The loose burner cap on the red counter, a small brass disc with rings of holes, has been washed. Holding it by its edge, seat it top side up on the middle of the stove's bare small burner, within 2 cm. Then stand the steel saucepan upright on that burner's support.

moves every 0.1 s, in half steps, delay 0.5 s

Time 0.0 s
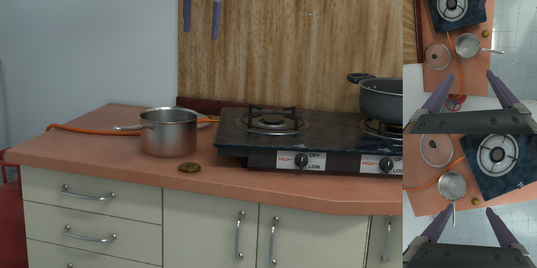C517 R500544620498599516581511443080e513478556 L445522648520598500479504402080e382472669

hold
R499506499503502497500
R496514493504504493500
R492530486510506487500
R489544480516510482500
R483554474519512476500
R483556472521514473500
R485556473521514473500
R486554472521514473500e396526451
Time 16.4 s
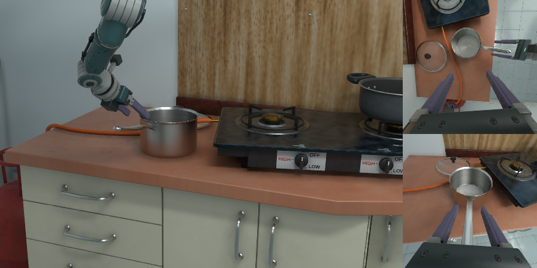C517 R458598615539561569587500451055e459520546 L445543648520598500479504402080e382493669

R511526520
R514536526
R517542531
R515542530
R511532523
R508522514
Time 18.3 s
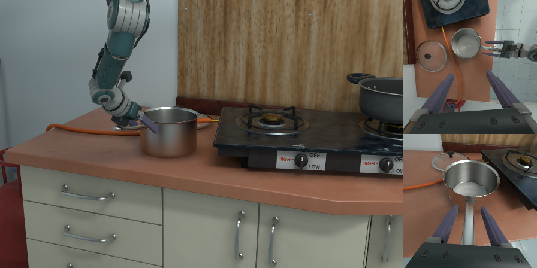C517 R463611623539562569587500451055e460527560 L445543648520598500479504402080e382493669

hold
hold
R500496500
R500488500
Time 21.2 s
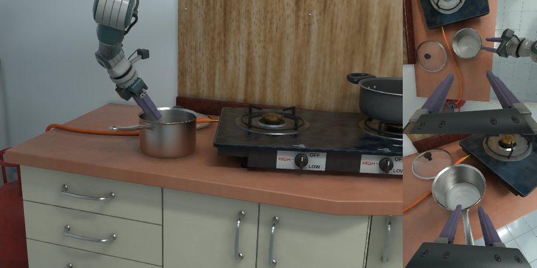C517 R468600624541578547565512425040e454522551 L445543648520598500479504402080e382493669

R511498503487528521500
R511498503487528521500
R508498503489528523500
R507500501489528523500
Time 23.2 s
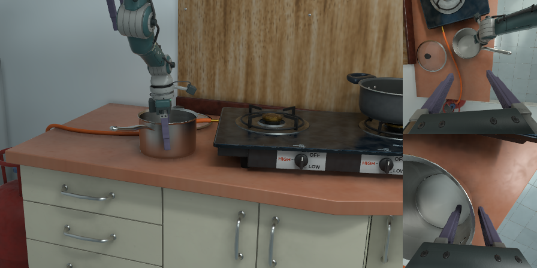C517 R478626627509600504501504400040e462531583 L445543648520598500479504402080e382493669

hold
hold
hold
hold
hold
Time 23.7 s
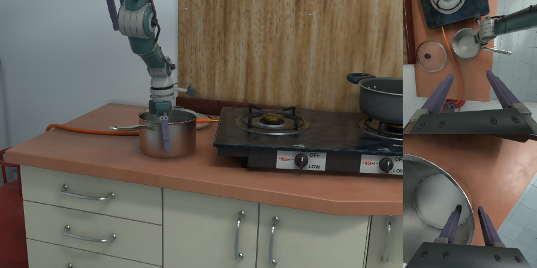C517 R478626627509600504501504400038e462531583 L445543648520598500479504402080e382493669

hold
R501496499
R501488499
R503476500
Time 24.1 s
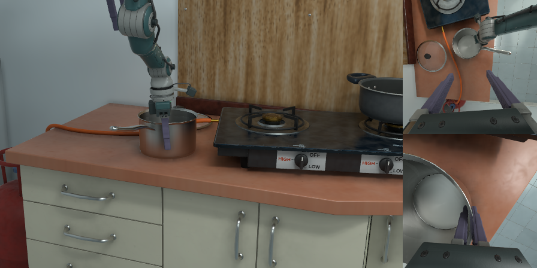C517 R478626627509600504501504400007e462531583 L444543648520598500479504402080e382493669

R501466501501500501500
R499466507
R500470503506500500500e486498480
R500480503
hold
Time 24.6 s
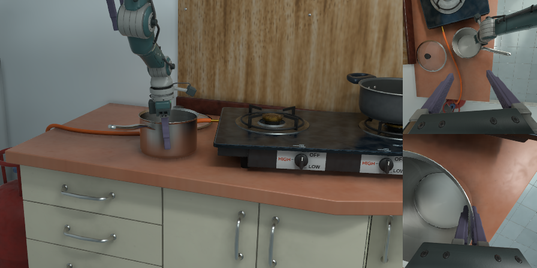C517 R478625627509600505501504400006e462531582 L444543648520598500479504402080e382493669

hold
hold
hold
hold
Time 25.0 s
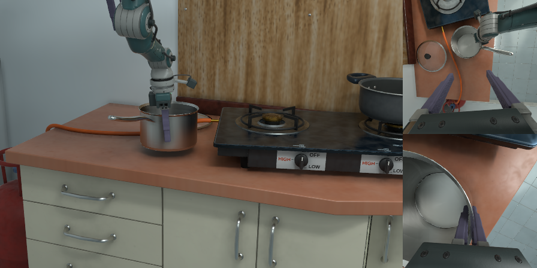C517 R478620627508600504501504400006e460531578 L444543648520598500479504402080e382493669

hold
R500498503504500501500
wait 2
R501486501503502500500
R501472501503504500500
R500452503503506500500
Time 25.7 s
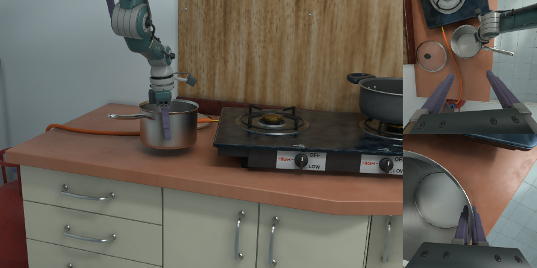C517 R478619627509599505501505400006e460530578 L444543648520598500479504402080e382493669

R500434503503508500500
R500416503503508500500
R501404501501510501500e477496486
R511404503501512501500e482498498
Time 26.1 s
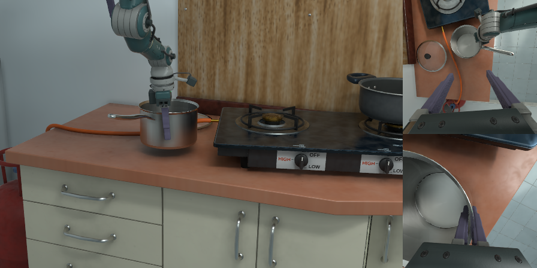C517 R478618627508599506500506400006e460530577 L444543648520598500479504402080e382493669

R525408506501514499500
R555430507501516499500
R579452512503516500500
R597476513503514500500
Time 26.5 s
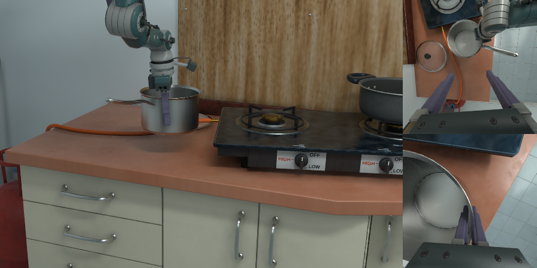C517 R478606627509599506495506400006e457530573 L444543648520598500479504402080e382493669

R600490513503512497500
R602496512503512497500
R602496512504512499500e558496536
R603496513504512499500
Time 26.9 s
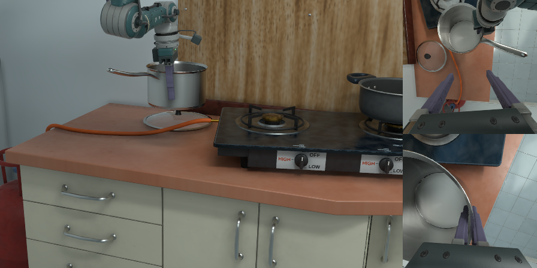C517 R483588627509599504486506401006e456530574 L444543648520598500479504402080e382493669

R600496513503512497500
R600496511503512497500
R600494513504512499500
R602494512504512499500
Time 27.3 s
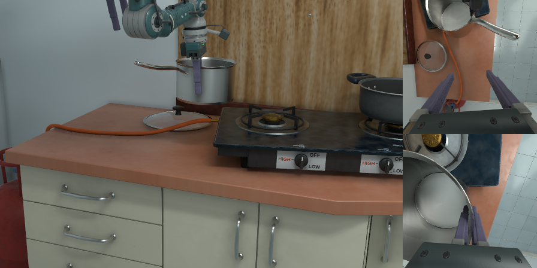C517 R503586630509600503477505403006e468531581 L444543648520598500479504402080e382493669

R600496513504512496500
R589506511504510496500
R572518510504508496500
R545530506
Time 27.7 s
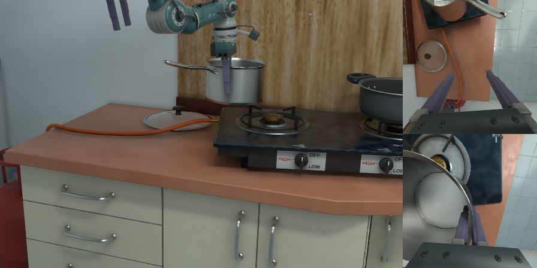C517 R523586632509600502468504405006e481529589 L444543648520598500479504402080e382493669

R520534503503502497500
R503530503
R503520503
R503512503
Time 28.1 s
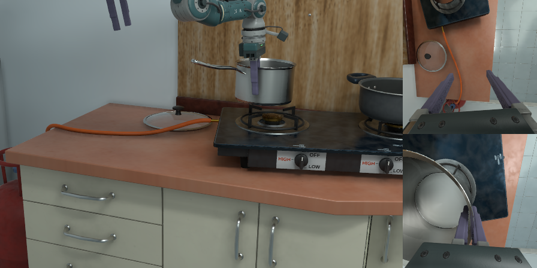C517 R542587634509600501460505408006e495521597 L444543648520598500479504402080e382493669

R503506503
R501502501
hold
R500500500
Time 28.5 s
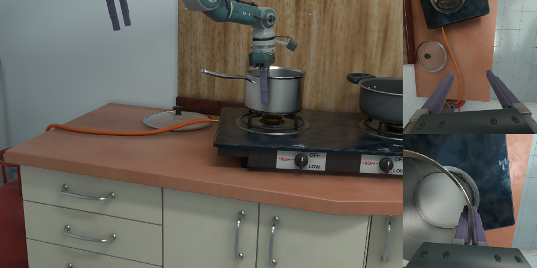C517 R548594634510600501458505409006e501516601 L444543648520598500479504402080e382493669

hold
hold
R500502500500500500534
R500498500
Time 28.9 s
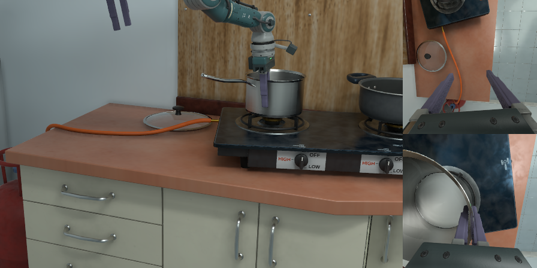C517 R548596635510599502459506409006e501515602 L444543648520598500479504402080e382493669

R499484501
R497464500
R497432503500500500500
R489412497e483520483
R487400493e486514486
R487402487499498499500
R496424479494494489500
R499448470487488479500
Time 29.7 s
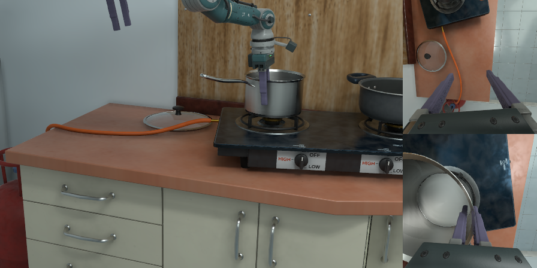C517 R548592635511599502459506409016e500517600 L444543648520598500479504402080e382493669

R502464462485484473500
R503468460485484470500
R503466458486484469500
R503466458486486469500
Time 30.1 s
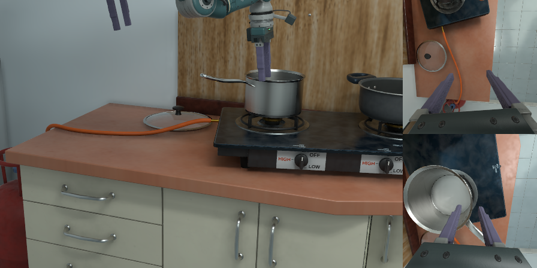C517 R546573634512599502459507409040e497520597 L445543648520598500479504402080e382493669

R503466458486486469500
R502470462486486472500
R502476470490488479500
R503482480492492486500
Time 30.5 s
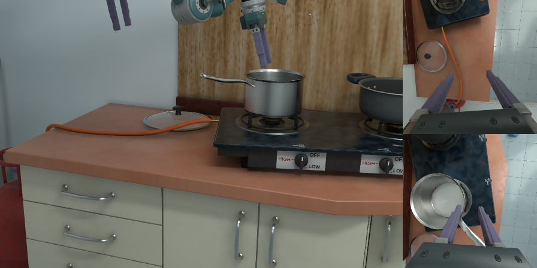C517 R546564627530595496469505405040e494524589 L445543648520598500479504402080e382493669

R501490490496496493500e494502491
hold
hold
hold
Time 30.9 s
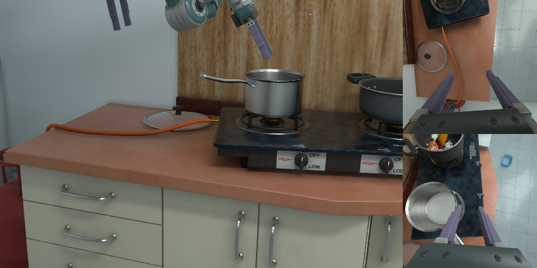C517 R547557618550586492480502402040e492525578 L444543648520598500479504402080e382493669

hold
hold
hold
hold
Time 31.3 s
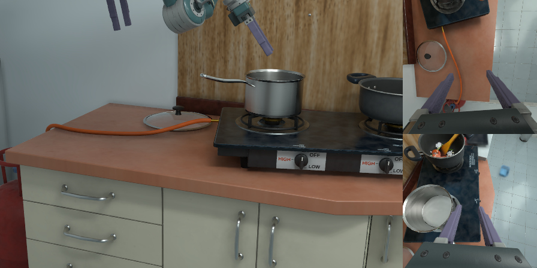C517 R547554616556582491484500401040e490526575 L444543648520598500479504402080e382493669

hold
hold
hold
hold
